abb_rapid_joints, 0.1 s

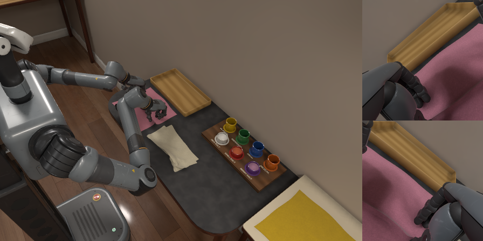R joints 38 24 -58 110 11 -91 71, 528 21 16, 0 1 -100, 100 0 0, 25, tips 17 12 124, 24 51 125, 6 55 125, -13 40 66. L joints 15 53 -35 125 22 -76 55, 530 198 16, 1 0 -100, -100 0 -1, 31, tips 16 -7 124, 24 -54 124, 6 -54 124, -13 -40 67. Torso joints 597. Base. Camera 78 -755 965, 42 53 -74, 82 -58 4
T_ROB_R: MoveAbsJ [37.6,24.5,-57.8,110.2,10.8,-91.2,70.6], vmax, fine, tool0;
T_ROB_R: g_MoveTo 24.6;
T_ROB_R: Set_thumb [16.7,12.3,123.8];
T_ROB_R: Set_index [23.9,51.5,125.2];
T_ROB_R: Set_middle [5.6,55.4,124.6];
T_ROB_R: Set_ring [-13.1,40.1,66.4];
T_ROB_L: MoveAbsJ [15.5,52.7,-34.8,125.5,22.2,-76.0,54.9], vmax, fine, tool0;
T_ROB_L: g_MoveTo 30.8;
T_ROB_L: Set_thumb [16.4,-7.1,123.5];
T_ROB_L: Set_index [24.2,-54.4,124.0];
T_ROB_L: Set_middle [5.6,-54.3,124.2];
T_ROB_L: Set_ring [-13.1,-40.1,66.8];
Set_torso [596.8];
Set_base [0.0,0.0,0.0];

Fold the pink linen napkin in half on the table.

T_ROB_R: MoveAbsJ [37.9,24.3,-57.7,109.0,11.2,-90.8,70.2], vmax, fine, tool0;
T_ROB_R: g_MoveTo 18.2;
T_ROB_R: Set_thumb [16.8,13.8,123.9];
T_ROB_R: Set_index [23.1,47.7,124.5];
T_ROB_R: Set_middle [5.6,50.4,124.6];
T_ROB_R: Set_ring [-13.5,40.6,66.1];
T_ROB_L: MoveAbsJ [16.0,52.4,-35.0,124.4,22.4,-75.8,54.6], vmax, fine, tool0;
T_ROB_L: g_MoveTo 24.5;
T_ROB_L: Set_thumb [17.1,-11.0,123.7];
T_ROB_L: Set_index [24.2,-51.4,124.0];
T_ROB_L: Set_middle [5.6,-50.3,124.2];
T_ROB_L: Set_ring [-13.2,-40.0,66.7];
